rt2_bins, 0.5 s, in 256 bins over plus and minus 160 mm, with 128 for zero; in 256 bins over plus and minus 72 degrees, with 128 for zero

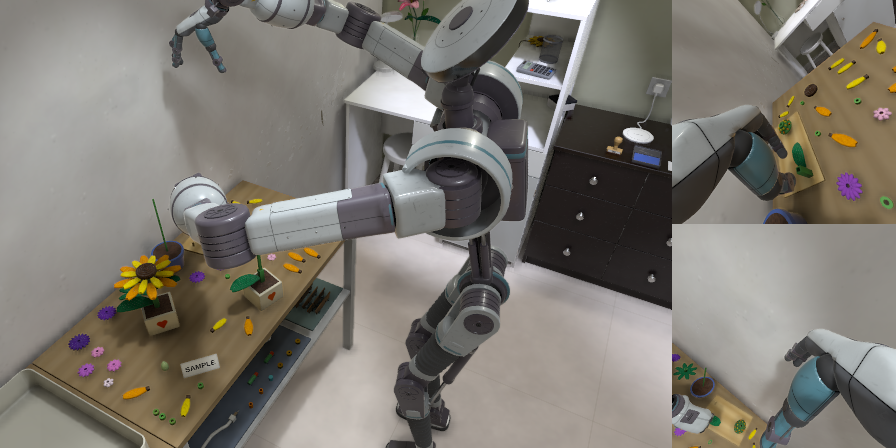R 805 -132 634, 0 0 -100, 100 0 0, 119, tips 21 -14 152, 30 130 154, 6 130 155. L 785 -3 146, 25 3 -97, -10 99 1, 15, tips 21 -31 153, 23 -80 155, 9 -54 93. Base. Camera -27 1146 1271, 24 -73 -64, -95 -31 0

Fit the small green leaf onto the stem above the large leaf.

0 128 128 128 128 128 128 0 128 128 128 128 128 128 128 128 128 149 116 102 127 133 113 227 128 127 128 128 128 128 128 128 129 128 128 128
